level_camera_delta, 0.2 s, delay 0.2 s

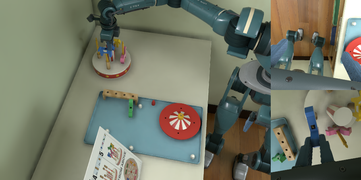R -119 886 873, -1 100 0, 19 0 98, 15. L 420 810 392, 0 100 0, -91 0 40, 110. Base. Camera 1870, -1 82 58, 100 1 0

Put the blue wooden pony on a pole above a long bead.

R500536500500500500485 B500500500
